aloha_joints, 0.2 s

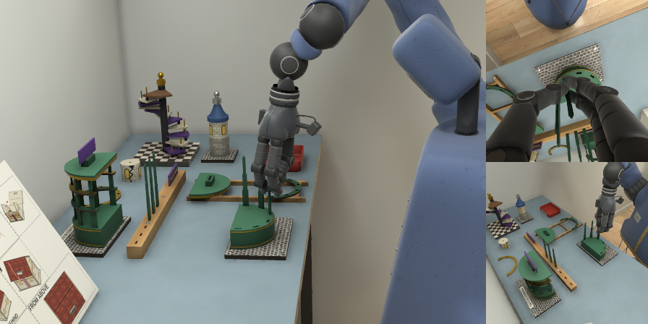R joints 143 23 -96 134 -60 36 120, 439 52 918, 11 10 -99, -3 99 10, 0, tips 0 -8 176, 15 3 176, -15 7 178. Torso joints 332. Base. Camera -379 1403 1543, 52 -79 -34, -84 -54 -4
[2.500, 0.397, -1.674, 2.333, -1.050, 0.629, 2.094, 0.00, 0.000, -0.008, 0.176, 0.015, 0.003, 0.176, -0.015, 0.007, 0.178, 0.332, 0.000, 0.000, 0.000]

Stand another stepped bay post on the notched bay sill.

[2.500, 0.397, -1.674, 2.333, -1.049, 0.629, 2.094, 0.00, 0.000, -0.010, 0.176, 0.015, 0.006, 0.176, -0.015, 0.010, 0.178, 0.332, 0.000, 0.000, 0.000]
